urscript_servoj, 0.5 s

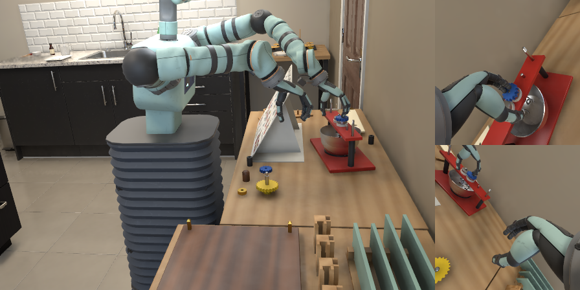R joints 34 104 -23 119 106 -62 43, 450 -369 253, 0 0 -100, 98 20 0, 46, tips 12 10 105, 20 68 106, 5 69 105. L joints 114 21 -112 71 95 -48 83, 598 -60 162, 0 0 -100, -97 26 -1, 51, tips 13 -8 105, 20 -70 105, 6 -72 105. Torso joints 263. Base. Camera 414 -1453 605, -15 92 -36, 99 13 -7
servoj([0.6009, 1.8182, -0.4078, 2.0749, 1.8444, -1.0755, 0.7558]) # right
rq_move(109) # right
set_thumb([0.012, 0.010, 0.105]) # right
set_index([0.020, 0.068, 0.106]) # right
set_middle([0.005, 0.069, 0.105]) # right
servoj([1.9829, 0.3635, -1.9574, 1.2366, 1.6627, -0.8319, 1.4498]) # left
rq_move(94) # left
set_thumb([0.013, -0.008, 0.105]) # left
set_index([0.020, -0.070, 0.105]) # left
set_middle([0.006, -0.072, 0.105]) # left
set_torso([0.263])
set_base([0.000, 0.000, 0.0000])

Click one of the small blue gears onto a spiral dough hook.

servoj([0.6149, 1.7927, -0.4123, 2.0594, 1.8429, -1.1015, 0.7570]) # right
rq_move(108) # right
set_index([0.020, 0.069, 0.106]) # right
set_middle([0.005, 0.068, 0.105]) # right
servoj([1.9404, 0.3337, -1.9634, 1.1946, 1.6482, -0.8173, 1.4379]) # left
rq_move(95) # left
set_index([0.019, -0.071, 0.106]) # left
set_middle([0.005, -0.069, 0.105]) # left
